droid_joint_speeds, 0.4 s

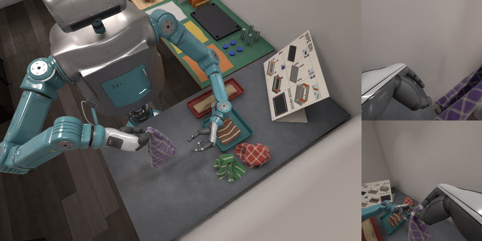R joints 82 44 -54 117 87 -63 65, 438 -34 1202, -26 66 -71, 93 37 0, 0, tips 16 43 123, 17 52 124, 7 45 63. L joints 25 38 -30 90 124 -41 2, 488 111 979, -20 -97 -12, -98 20 0, 16, tips 15 -25 124, 15 -69 125, 6 -43 74. Torso joints 335. Base. Camera 719 -42 1781, -40 19 -90, 52 86 -5

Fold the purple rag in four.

[-0.04, -0.08, 0.06, -0.25, 0.35, -0.07, -0.55, 1.00, 0.000, 0.000, 0.000, 0.000, -0.003, -0.002, 0.000, 0.000, 0.000, -0.07, 0.03, -0.02, 0.14, -0.05, 0.16, 0.08, 0.84, 0.000, 0.000, 0.000, 0.000, 0.000, 0.000, 0.000, 0.000, 0.000, 0.000, 0.000, 0.000, 0.000]
